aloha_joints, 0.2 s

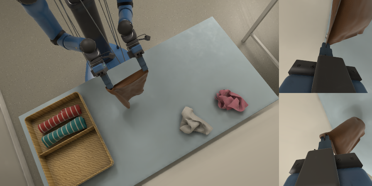R joints -26 -8 134 -24 -70 127, 512 -97 303, 87 0 -50, -48 26 -84, 2. L joints -24 -8 134 -22 -69 -70, 514 105 303, 87 -1 -50, -50 1 -87, 2. Torso joints 759. Base. Camera 932 -107 1318, -29 12 -95, 49 87 -4
[-0.425, -0.143, 2.340, -0.386, -1.212, -1.215, 0.02, -0.462, -0.138, 2.333, -0.422, -1.224, 2.224, 0.02, 0.759, 0.000, 0.000, 0.000]

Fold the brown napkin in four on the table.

[-0.425, -0.144, 2.340, -0.389, -1.212, -1.211, 0.00, -0.463, -0.136, 2.332, -0.428, -1.227, 2.222, 0.02, 0.759, 0.000, 0.000, 0.000]
